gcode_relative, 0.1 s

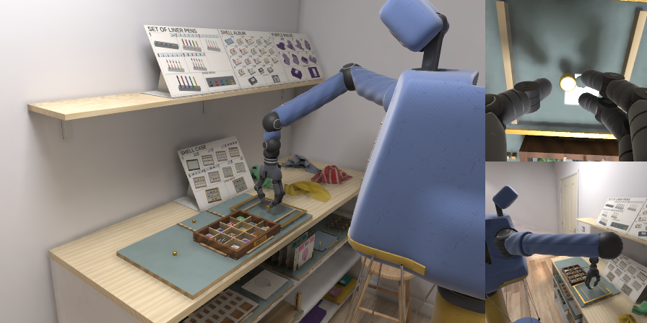R 663 -343 75, 0 0 -100, -99 11 0, 32, tips 0 -28 176, 15 26 178, -15 26 178. Base. Camera -80 1105 772, 50 -81 -30, -85 -53 3

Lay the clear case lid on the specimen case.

G91 G1 X0.3 Y0.0 Z-4.8 A0.0 B0.0 C0.0 S31.9
